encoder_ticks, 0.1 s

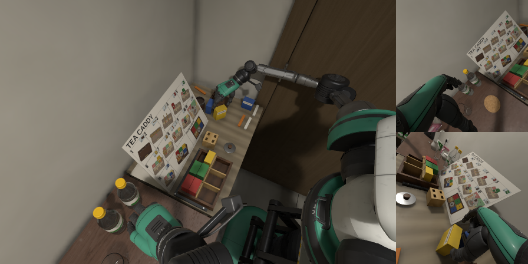R joints 36 71 -37 74 121 -60 -72, 505 -431 92, 11 14 -98, 61 77 18, 46, tips 15 5 124, 15 88 125, 6 44 74, -10 40 66, -22 39 60. L joints 62 54 -23 127 70 -104 35, 429 205 356, 0 0 -100, -96 27 0, 96, tips 15 12 123, 21 -106 124, 4 -106 125, -13 -107 122, -28 -104 102. Torso joints 283. Base. Camera 346 254 848, 21 -53 -82, -90 -42 4
2461,2860,1624,2886,3423,1367,1224,46,15,5,124,15,88,125,6,44,74,-10,40,66,-22,39,60,2750,2660,1787,3488,2841,863,2442,96,15,12,123,21,-106,124,4,-106,125,-13,-107,122,-28,-104,102,283,0,0,2048

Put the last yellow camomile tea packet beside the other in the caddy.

2450,2847,1624,2871,3423,1373,1207,46,15,5,124,15,88,125,6,44,74,-10,40,66,-21,39,60,2750,2659,1786,3488,2840,863,2442,96,15,12,123,21,-106,124,4,-106,125,-13,-107,122,-28,-104,102,283,0,0,2048
